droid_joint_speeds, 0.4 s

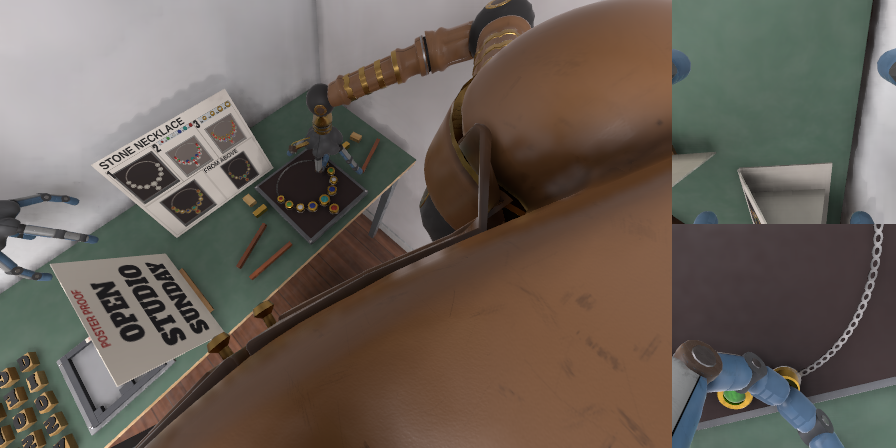R joints 64 86 -120 110 74 -63 106, 571 -364 34, 0 0 -100, 58 -82 0, 0, tips 0 -9 159, 140 0 163, 0 6 158, -135 0 167. L joints 60 72 -84 83 82 -88 -111, 737 418 168, 2 -20 -98, 68 72 -13, 190, tips 0 105 179, 105 0 179, 0 -105 179, -105 0 179. Torso joints 452. Base. Camera 83 -36 812, 31 -25 -92, -61 -79 0

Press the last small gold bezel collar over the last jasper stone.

[-0.02, -0.04, -0.02, -0.06, -0.02, 0.01, -0.02, 0.98, 0.000, -0.001, -0.003, -0.002, 0.000, 0.005, 0.000, -0.005, -0.006, 0.003, 0.000, 0.000, -0.02, 0.00, 0.00, -0.02, 0.00, 0.00, -0.01, 0.03, 0.000, 0.000, 0.000, 0.000, 0.000, 0.000, 0.000, 0.000, 0.000, 0.000, 0.000, 0.000, -0.001, 0.000, 0.000, 0.000]
